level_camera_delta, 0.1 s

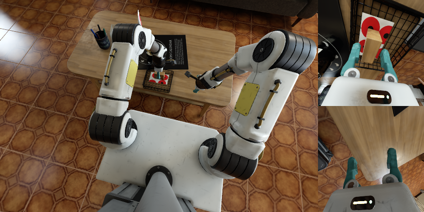R 219 721 414, 0 91 42, 23 -41 88, 72. L 1 786 531, 0 100 0, -20 0 -98, 46. Camera 848, 0 93 36, 100 0 0

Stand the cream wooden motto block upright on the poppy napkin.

R500500500 L493463480500500500512
